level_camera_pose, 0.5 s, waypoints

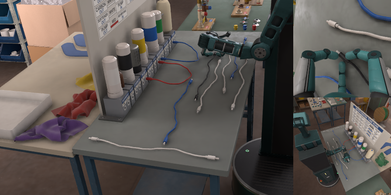R 274 840 1849, 21 82 53, -30 57 -76, 22, tips 0 -19 136, 16 9 137, -17 10 136. Base. Camera 850, -6 50 86, 99 12 0
R569710712521582553470557424022t500500500i500500500m500500500 B500500500

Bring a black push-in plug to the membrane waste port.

R569712712521582553471557423021t500501500i499500500m502499500
